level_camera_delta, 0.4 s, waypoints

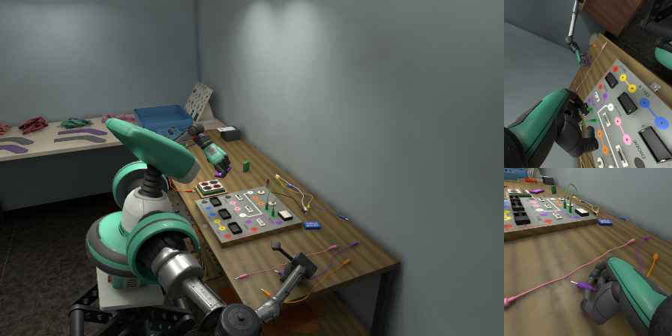R 115 871 1005, -41 88 22, 47 0 88, 0, tips 18 36 105, 19 56 107, 6 43 66, -10 40 59, -21 40 53. L -126 665 1412, 36 91 21, -49 -1 87, 15, tips 17 -26 107, 17 -68 108, 6 -43 74, -10 -40 66, -21 -39 60. Base. Camera 1667, 0 41 91, 100 0 0

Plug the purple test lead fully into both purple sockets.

R508440507509500496500t501507497i501493496m500501497r500501497l500501498 L500500500500500500510t499506500i499493499m500500499r500500500l500500500 B500500500
